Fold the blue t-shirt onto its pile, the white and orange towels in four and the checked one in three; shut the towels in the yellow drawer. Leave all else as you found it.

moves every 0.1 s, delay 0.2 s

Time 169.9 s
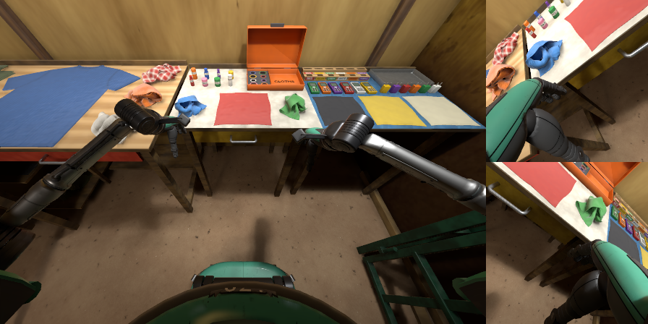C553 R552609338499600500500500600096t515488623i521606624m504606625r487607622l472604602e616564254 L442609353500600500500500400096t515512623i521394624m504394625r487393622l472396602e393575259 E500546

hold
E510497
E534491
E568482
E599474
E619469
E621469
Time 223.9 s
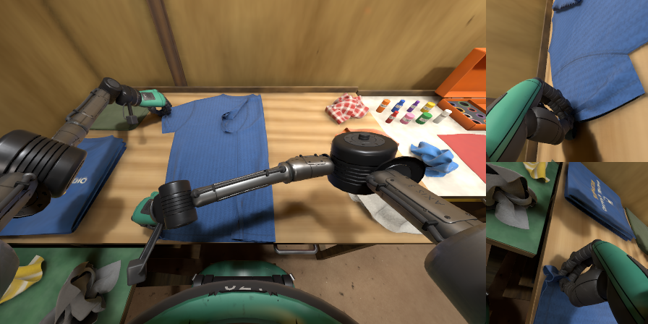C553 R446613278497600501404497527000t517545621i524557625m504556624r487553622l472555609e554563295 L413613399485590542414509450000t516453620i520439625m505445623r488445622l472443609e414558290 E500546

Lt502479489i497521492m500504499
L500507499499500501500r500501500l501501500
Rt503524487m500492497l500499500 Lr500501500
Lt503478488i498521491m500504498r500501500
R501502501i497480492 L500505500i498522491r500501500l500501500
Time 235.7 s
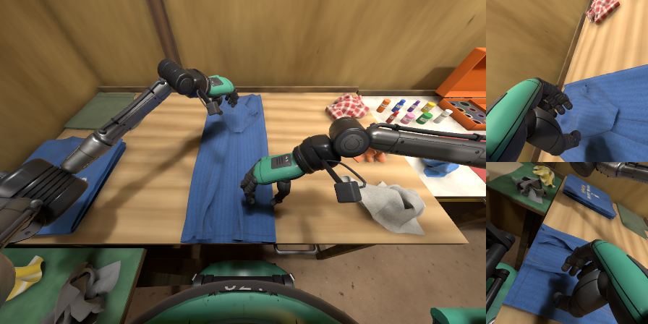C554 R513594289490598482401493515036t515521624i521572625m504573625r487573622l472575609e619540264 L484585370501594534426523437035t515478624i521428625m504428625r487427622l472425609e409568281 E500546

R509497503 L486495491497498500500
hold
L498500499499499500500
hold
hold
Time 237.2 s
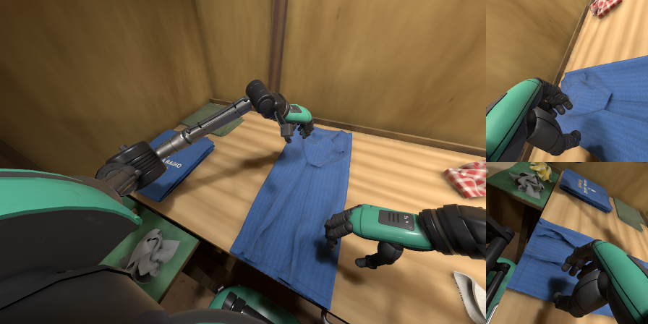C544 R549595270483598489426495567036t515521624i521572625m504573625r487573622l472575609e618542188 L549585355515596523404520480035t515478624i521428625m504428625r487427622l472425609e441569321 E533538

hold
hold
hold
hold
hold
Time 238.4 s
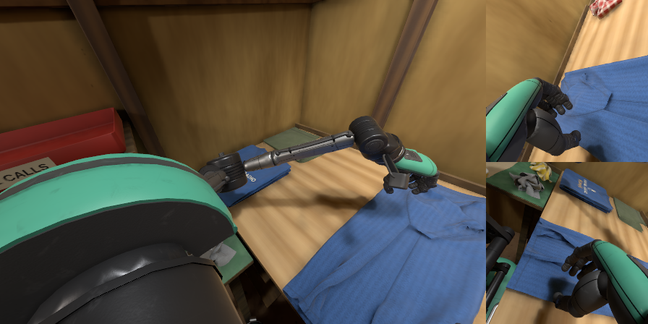C536 R561598248480598496456495590036t515521624i521572625m504573625r487573622l472575609e595544146 L593588327522596516403520517035t515478624i521428625m504428625r487427622l472425609e479572335 E554532

E368537
E369536
E386531
E417523
hold
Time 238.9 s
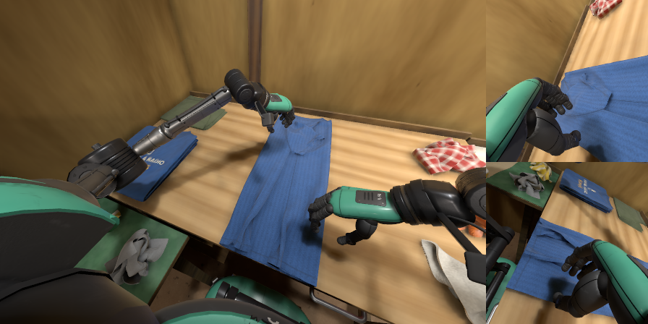C549 R537593281486598485412495547036t515521624i521572625m504573625r487573622l472575609e624540219 L517583364509596526412520457035t515478624i521428625m504428625r487427622l472425609e420567304 E519542

hold
hold
hold
hold
hold
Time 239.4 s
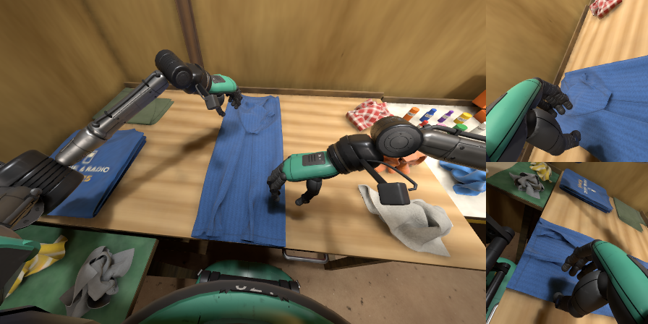C553 R525592289490598482404495527036t515521624i521572625m504573625r487573622l472575609e624538247 L487582365503596527423520439035t515478624i521428625m504428625r487427622l472425609e406566286 E506546

hold
B498499500
B491495500
B481490500
B470484500
B460479499
B454475499
B452474500
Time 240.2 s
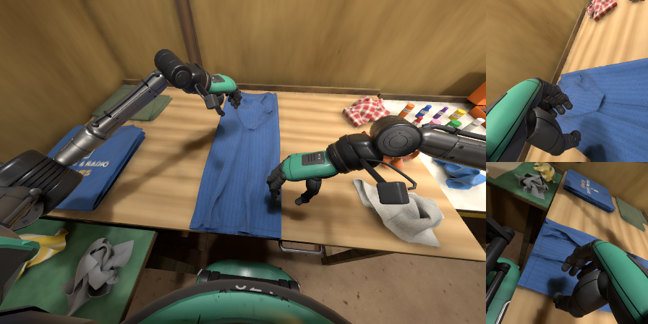C554 R525592288490598482404495527036t515521624i521572625m504573625r487573622l472575609e624538246 L487583365503596527424520439035t515478624i521428625m504428625r487427622l472425609e406565284 E506546

B454475500
B458478500
B464481500
B473485500
B484491499
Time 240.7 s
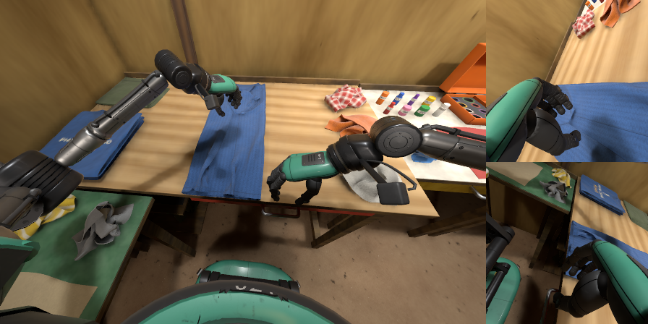C553 R525592289490598483404495527036t515521624i521572625m504573625r487573622l472575609e623538248 L487582365503596528423520439035t515478624i521428625m504428625r487427622l472425609e405566286 E506546

hold
hold
hold
hold
hold
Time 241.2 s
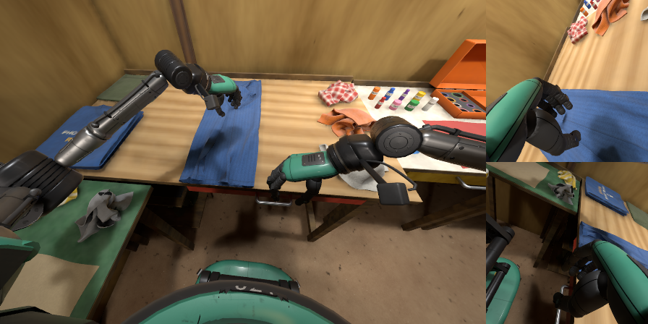C553 R525592289490598483404495527036t515521624i521572625m504573625r487573622l472575609e623538247 L487582365503596528423520439035t515478624i521428625m504428625r487427622l472425609e405566286 E506546

hold
hold
hold
hold
hold
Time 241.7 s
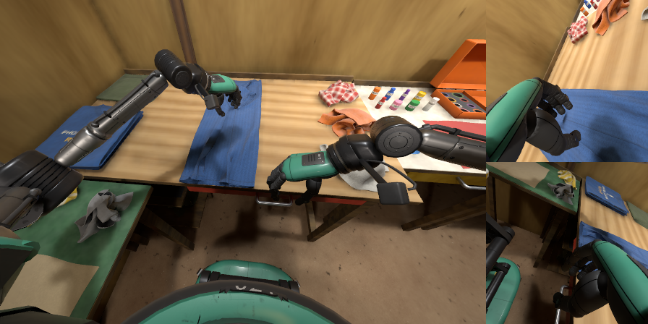C553 R525592289490598483404495527036t515521624i521572625m504573625r487573622l472575609e623538247 L487582365503596528423520439035t515478624i521428625m504428625r487427622l472425609e405566286 E506546

R499500501500502500500t500495500i500505500m500505500r501505500l500505500 L498500497500499500500t500505500i500495500m500495500r500495500l500495500
R497501504501504499500 L495502494499497500500
R494502508501508499500 L491505490498494499500
R492502511501511498500 L487506486497492499500
R490503513502513498500 L485507482497490499500
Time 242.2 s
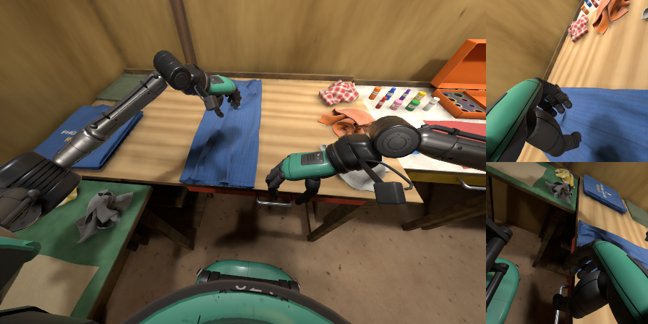C553 R524592290490598483405495529043t515518624i521576625m504576625r488576622l472579609e623538248 L486582364502596527425519437042t515482624i521424625m504424625r487424622l472422609e404566285 E506546

R489504514502515497500 L484508480496489499500
R489504515502515497500 L483509480496489499500
R489504515502515498500 L483509480496489499500
R489504515502515498500 L483509480496489499500
R489504515502516498500 L483509480496489499500
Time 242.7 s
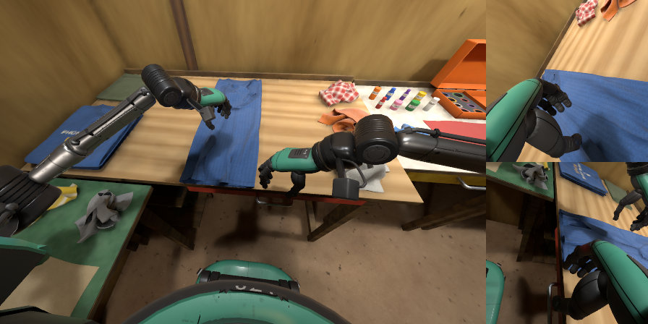C553 R519594297491599488414498552046t515517624i521577625m504578625r488577622l472580609e621539254 L478587355500598522438517423045t515483624i521423625m504423625r487422622l472421609e397567277 E506546

R489504515503516497500 L482509480496489499500
R488504515503515497500e486502521 L483509480496489499500
R488503515502515498500 L483509480496489499500
R489503515502516498500 L483509480496489499500
R489504515502516498500 L482509480496489499500
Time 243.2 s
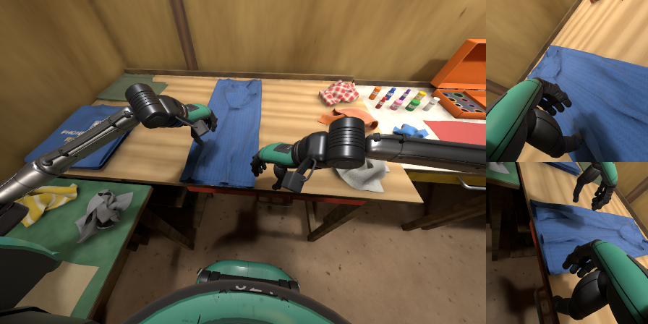C553 R513597305493600494432499573046t515517624i521577625m504578625r488578622l472580609e615541264 L469592344499599515456513411045t515483624i521423625m504423625r487422622l472421609e389565268 E506546

R489504515502515497500 L482509481496489499500
R489504515502515497500 L483509481496489499500
R488504515503515498500 L483509480496489499500
R489504514502514498500 L484508481496489499500
R491503512502512498500 L486507484496491499500
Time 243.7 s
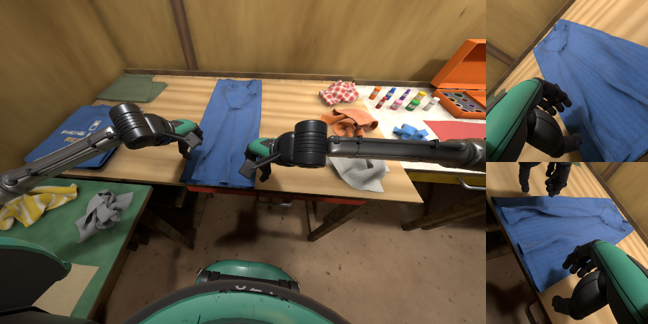C553 R507599314496600499456500590046t515517624i521577625m504578625r488578622l472580609e605544275 L459597333499600508475507403045t515483624i521423625m504423625r487422622l472421609e382560259 E506546

R494502509501509498500e485501511 L490505489497494499500
R496501506501506499500e489498508 L494503493498496500500
L497501496
hold
L500500500500500500500
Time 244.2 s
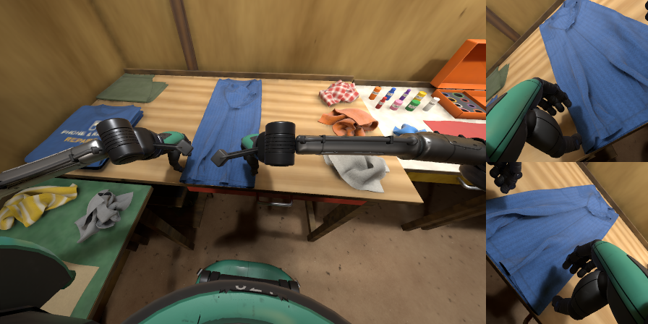C553 R503600320499600502474498597046t515517624i521577625m504578625r488578622l472580609e595546282 L453600325500600502490502401045t515483624i521423625m504423625r487422622l472421609e378554254 E506546

hold
R499500500
R497500500 L498500500 B500498500
R495500500 L494500500 B500495501
R493500501500501500500 L492500501 B500491501
R491500501 L491499501 B500488502
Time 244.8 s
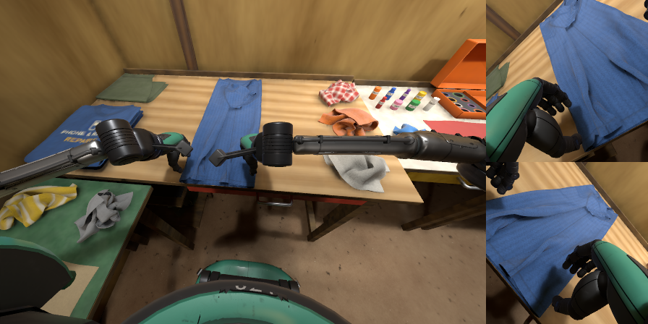C553 R503600320499600502475498597046t515517624i521577625m504578625r488578622l472580609e595546282 L453600325500600502490502401045t515483624i521423625m504423625r487422622l472421609e377553253 E506546

R490500501 L490499502 B500487502
R490499500 L490499501 B500488502
R490500501 L491500501 B500490501
R492500500 L493500501 B500493501
R496500500 L496500501 B500496500
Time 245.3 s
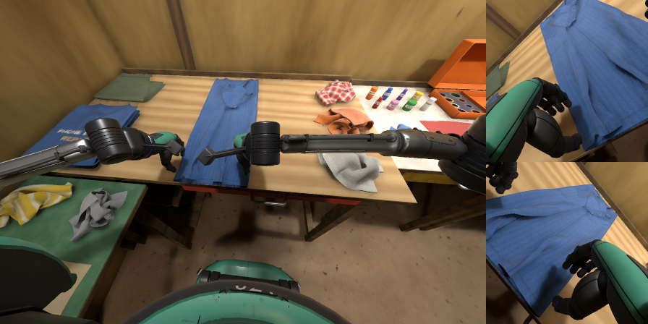C553 R497600321499600502476498597046t515517624i521577625m504578625r488578622l472580609e589547285 L447600326500600502490502401045t515483624i521423625m504423625r487422622l472421609e374545250 E506546

L498500500
hold
hold
hold
hold
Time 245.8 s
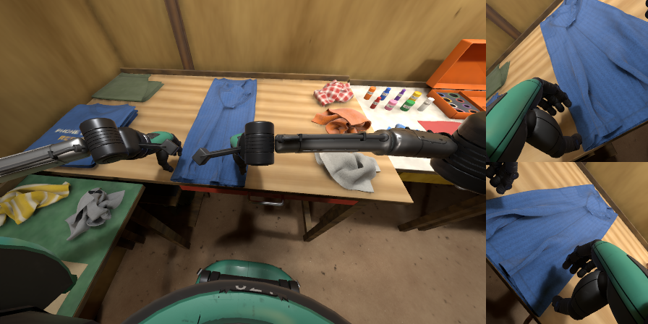C553 R496600321499600502476498597046t515517624i521577625m504578625r488578622l472580609e588547286 L445600326500600502490502401045t515483624i521423625m504423625r487422622l472421609e374543249 E506546

R500502500 L500502500
R500505499 L500505500
R500510498 L500510499
R500513498 L500513499
R500516498 L501516499
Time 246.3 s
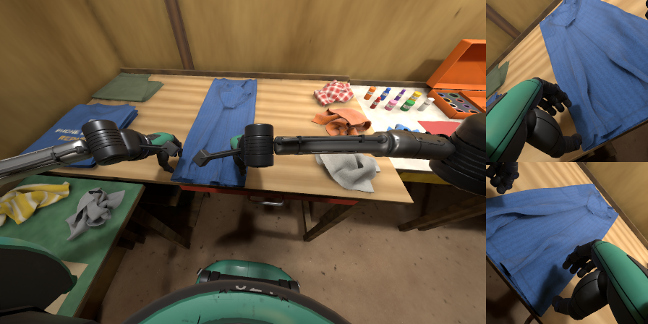C553 R496602320499600502476498597046t515517624i521577625m504578625r488578622l472580609e588547286 L445602326500600502490502401045t515483624i521423625m504423625r487422622l472421609e374543249 E506546

R499518498 L501517500
R500518497 L500517499
R500515498 L500515499
R500511499 L500511499
R500507499 L500507499500501500500
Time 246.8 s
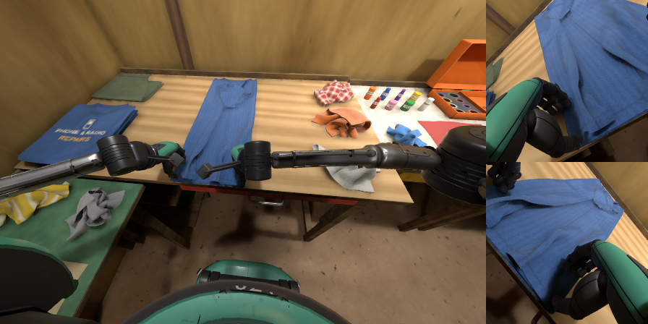C553 R495611319499600502476498597046t515517624i521577625m504578625r488578622l472580609e587552285 L445611326500600502490502401045t515483624i521423625m504423625r487422622l472421609e375548249 E506546

L500505499
hold
Lt500501501m501499500
Rt500498501
Rt500501501i500498501m500498501r500498500l500498500 Lt500498500i500502500m500502500r500502500l500502500
R500503500501500500500t500504500i500499500m500499500r500495500l500495500 L499504500501500500500t501494500i500503500m500502500r500505500l500505500
R500504499502500500500t501512498i500495499m500497499 L499504500502500499500t501486498i500507500m500504500r500505500
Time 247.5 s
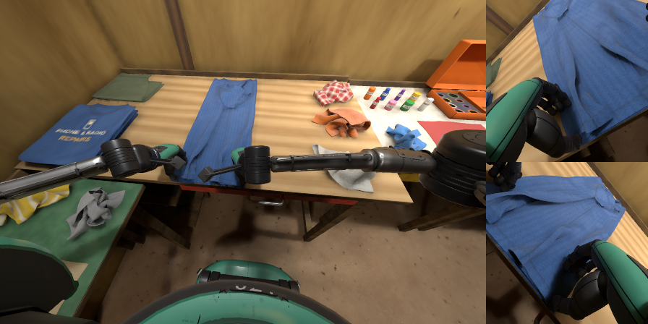C553 R495613319499600502476498597045t515517624i521577625m504578625r488578622l472580609e587554285 L445612326500600502489502401046t515483624i521423625m504423625r487422622l472421609e375549250 E506546

Rt502523495i500489498m500494498r500496500l500496500 Lt502474494i499512498m500506499r500504500l500504500
Rt503531491i499485497m500492498 Lt503466490i499516496m500509498r500503500l500503500
Rt503527491i499485497m501491499r499497500l500497500 L500504501t503474491i499515496m500510498r500505500l500505500
Rt502513496m500493500r499495500l500495500 Lt501491497i500509498r500506500l500506500
Rt500499502i500496500r500494500l500494500 Lt499504503i500504500m500504500r500507500l500506500
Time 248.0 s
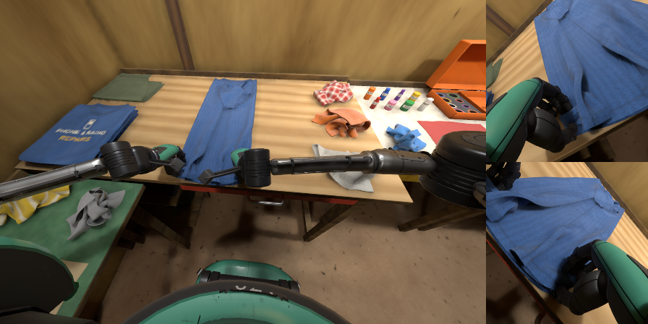C553 R495613319499600504475496597018t516537620i521568624m504572624r488572622l472574609e587554284 L445613326501600504489504401015t516461620i520434624m504429624r487428622l472426609e375548249 E506546

Rt499493504i500498501m500498501r500494500l500494500 Lt499508504i501502501m500502501r500505500l500505500
Rt499492504i500499501 Lt499509504i500501501
Rt499491504i501501501m500500501r500499500l500499500 Lt499509504i500499501m500500501r501500500l500501500
Rt499488503i501504501m500502501r500503500l500503500 Lt499512503i500496501m500498501r500496500l500497500
Rt499486503i501506501m500503501r500505500l501505500 Lt499513503i501493501m500497501r500494500l501494500
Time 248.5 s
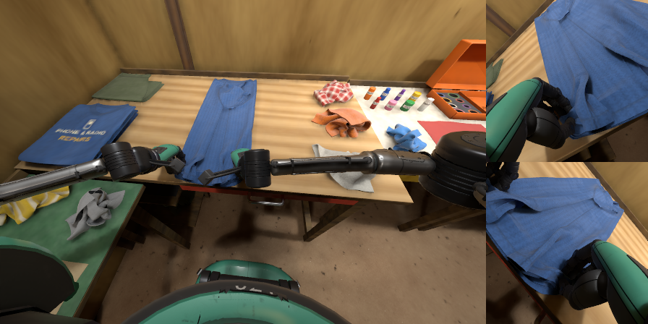C553 R495613319499600504476496597008t516542620i520562624m504566624r487565622l472567609e587554284 L445613326501600505489505401009t516460620i521438624m504435624r487436622l472434609e375548249 E506546

Rt499486502i500507501 Lt499512502m500496501
Rt499488502i500506501m500503501 Lt499511502i501494501
Ri500503501m500500501r500499500l500499500 Lt500508502i500498501m500500501r500501500l500501500
Rt500496501m500501500r500497500 Lt500504502i500498501m500499501r500502500
Rt501504500i500498500m500499500r500495500l500495500 Lt501496500i500502500m500501500r500505500l500505500
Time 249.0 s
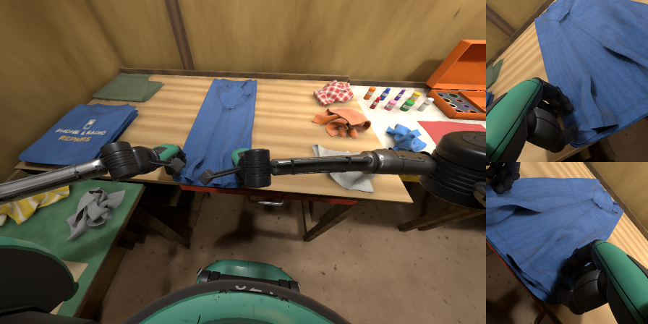C553 R495613319499600504476496597024t515529623i521568625m504568625r487569622l473571609e587554284 L446613326501600505489505401024t515471623i521433625m504432625r488431622l473429609e375548249 E506546

Rt501510498i500496499m500498499 Lt501490498i500505499m500502499r500505500l500505500
Rt502515496i500493498m500496499 Lt502487496i500507498m500504499
Rt502521493i500489497m500494498r500498500l500498500 Lt502485496i499508498m500504499
Rl500498500 Lr500502500l500502500
Rt501508497m500496499r500498500l500498500 Lt500495499m500502500
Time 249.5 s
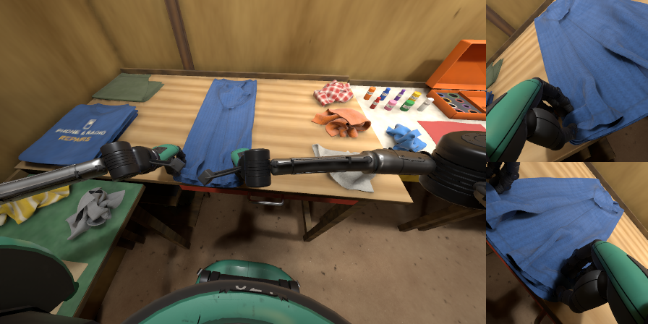C553 R495613319499600504475496597016t516535622i521565625m504567625r487564622l473566609e587554284 L446613326501600504489504401015t515464622i521436625m504433624r488436622l473434609e375548249 E506546

Rt500505499i499494499r500498500l500498500 Lt500495498i500505499m500503500r500502500l500502500
Rm500497500r500498500l500498500 Lt500494498m500504500r500502500l500502500
Rt501509497i499491498m500496500r500498500l500498500 Lt501492497i500507498m500504499r500502500
Rt501512495i500489497m500495499r500498500l500497500 Lt501486494i500510497m500506499l500502500
Rt502516492i500486495m501493498r500497500 Lt502482492i500512496m500507498r500502500
Rt502517492i500485495m501493498l500498500 Lt502480490i499514495m500507498
Rt502519491m500492498l500498500 Lt502479489i499515494m501508497r500502500l500502500
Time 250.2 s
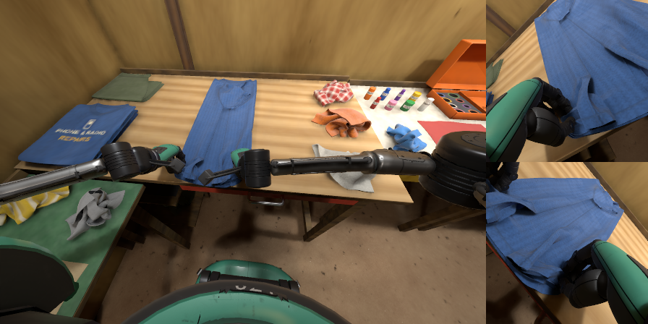C553 R495613319499600504475495597001t516545620i521561625m504562624r487560622l472562609e587554284 L446613326501600505489505401002t517456621i521439624m504438624r488440622l472438609e375548249 E506546

Rt502520490i499484494m500492497r500499500 Li499516494
R500502500t502521489i499483494m500491497r500498500l500498500
Ri499482494l500498500e499497501 Lt503479489i500517494r500501500l500501500
Ri499482493 Lm500508497
Rt502522488i499482493m501491496r500499500 Lr500501500
Rt502523488i499481493m501490496r500498500l500499500 Lt502478488m500509497r500501500l500501500
hold
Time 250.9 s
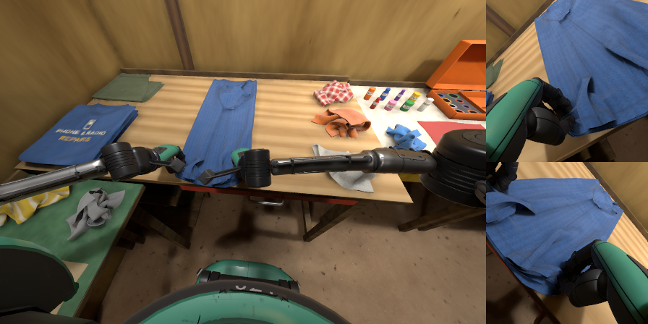C553 R495613319499600504476495597000t517545621i521561625m504560625r487556622l472558609e587553285 L445613326501600505489505401001t517455621i522439625m504439624r488443622l472441609e375548249 E506546

hold
Rl500499500 Li498518494
Rt502524487i497481492 Lr500501500
Lt502477488
R500501499m500490496 L499501499i499518493m500509497l500501500
R501498500 L499498499t503476488r500501500
R501492500i500480492r500499500 L499492499
R501484500m500490496 L499485499i500519492m501509496r500501500l500501500
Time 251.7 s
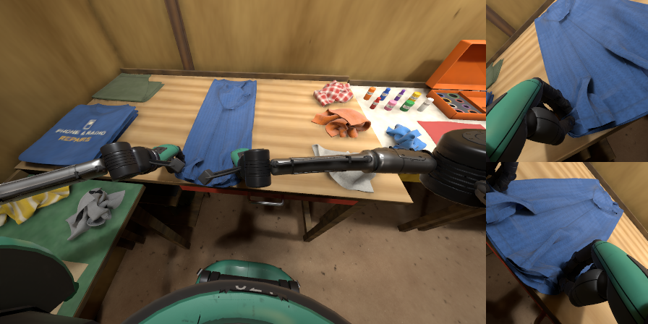C553 R495613319499600504475496597000t516545621i520561626m505560625r487554622l472556609e587553285 L446613326501600504489504401000t516455621i520440625m504440625r488444622l472442609e375548249 E506546

R501478499l500499500 L499480500t503475487m501509496r500501500l500501500
R501476499 L499477500i501520492
R500477499t502525487 L500477499
R500478499e501487503 L500478500
R500482500m500490495 L500483500m501510496r500501500l500501500
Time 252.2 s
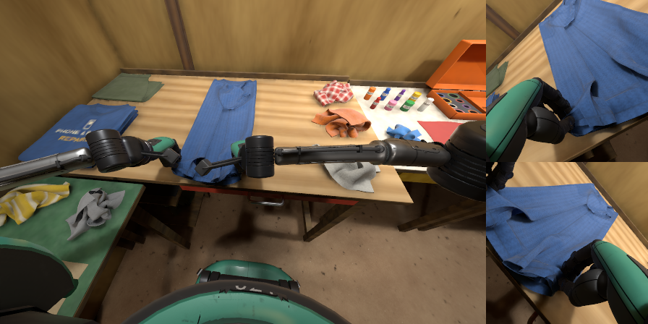C553 R496604319499600504476496597000t518545621i523560626m504559625r487553622l472555609e588550285 L445604325501600504489504401000t516455622i520439625m504441625r488446622l472443609e374543249 E506546

R500488500i497479492m500489495 L499489500t502475486
R500494499r500499500 L499494500
hold
R500499500t503525486i500478491l500499500
hold
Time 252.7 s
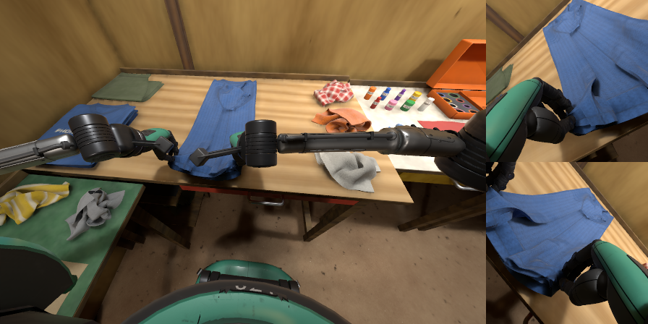C553 R496597319499600504475496597000t516545622i520561626m504559625r487553622l472555609e589546286 L445597325501600504489504401000t517455622i522439626m504441625r488447622l472444609e373538248 E506546

Rt503526486
Ri496479491m501489495
hold
hold
hold
Rr500499500
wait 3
R501496499 L500495499
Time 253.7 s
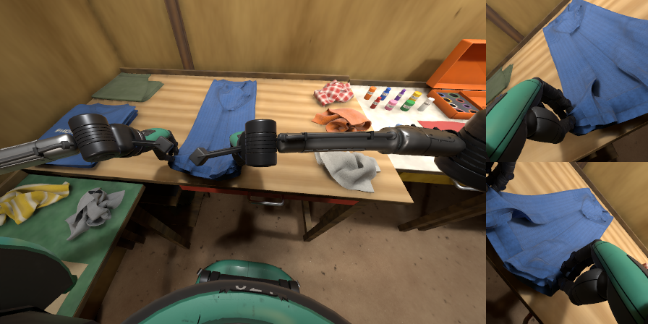C553 R496597319499600504476496597000t518545622i523560626m504559626r487552622l472554609e589546286 L445597325501600504489504401000t517455622i522439626m504441625r488447622l472444609e373538248 E506546

R501491499501501500500 L500491499
R501483499 L499484499501500500500
R501477498501501501500 L499477499502500500500
R502473498502502501500 L498472498502500500500
R502470497502502500500e500485502 L498470498502500500500
R502468498502502500500e500483502 L498469498502500500500
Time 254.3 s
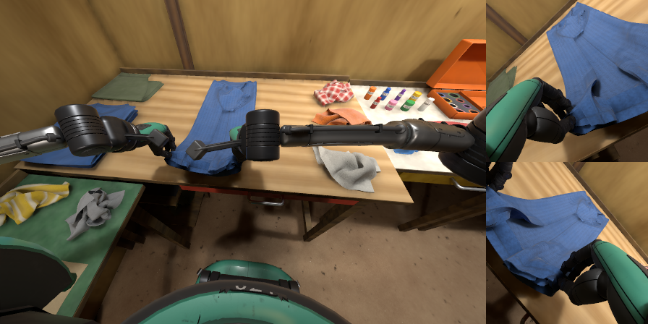C553 R496590318499600505477495597000t518545622i523560626m504559626r487552622l472554609e589543286 L445590325501600505489505401000t517455622i522439626m504441625r488447622l472444609e373533247 E506546

R502469498502502500500e501485501 L498469500502500500500
R502469500502502500500e500486501 L498469501502500500500
R502469501503502501500e501486500 L499469501502500500500
R501469503503502501500 L500470503503500499500
R501469504503502500500 L500470504504500499500
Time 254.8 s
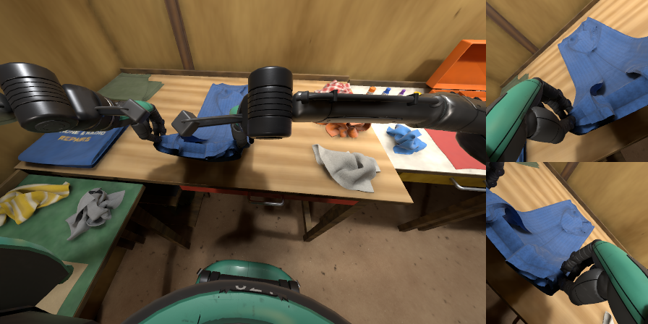C553 R497574318498600509480490598000t518545622i523560626m504559626r487552622l472554609e589536286 L444574325501600509489509401000t517455622i522439626m504441625r488447622l472444609e373523243 E506546

R501470505504501500500 L500470505504500500500
R501470505504501501500 L500470506504500500500
R501472505503502501500 L501472506503500499500
R500475505503502500500 L501475505503500500500
R500482504503501500500 L500482504502500500500
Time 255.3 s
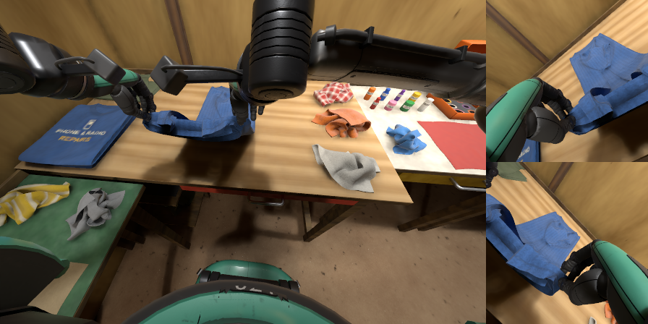C553 R498558320497599516483484597000t518545622i523560626m504559626r487552622l472554609e589529287 L444558327502599516489516402000t517455622i522439626m504441625r488447622l472444609e373523243 E506546

R500489502 L500489502
R501494501 L500495501501500500500e500505504
Re500495499 L500498500e499495498
Le500496498
R500499499
